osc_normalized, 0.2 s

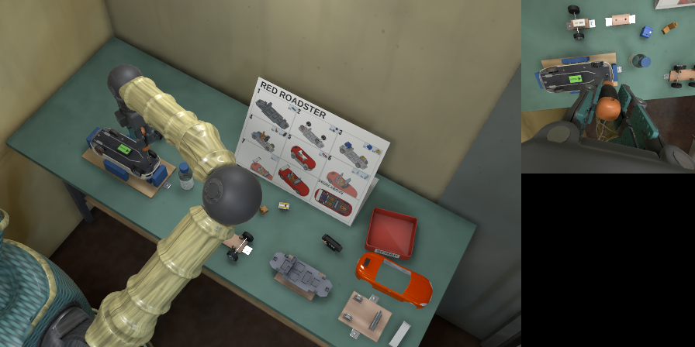R 614 10 1001, -1 -2 -100, -45 -89 2, 28. Camera -39 -687 2355, 45 22 -87, 47 -88 1

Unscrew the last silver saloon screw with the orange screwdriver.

[0.000, -0.003, 0.000, -0.003, -0.001, 0.607, 0.65]
